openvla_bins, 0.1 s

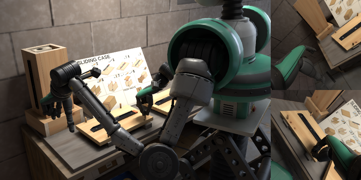R 44 98 1159, 7 92 38, -90 -10 41, 0, tips 15 39 124, 24 51 126, 6 53 125, -10 41 61, -21 40 55. L -232 102 846, 2 92 39, 64 28 -72, 96, tips 15 12 123, 24 -105 124, 7 -106 126, -10 -40 66, -21 -39 59. Base. Camera 1454, -3 -92 -38

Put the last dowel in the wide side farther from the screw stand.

127 128 129 126 128 128 0 128 128 128 128 128 128 128 128 128 128 128 128 128 128 128 128 128 128 128 128 128 255 128 128 128 128 128 128 128 128 128 128 128 128 128 128 128 128 128 128
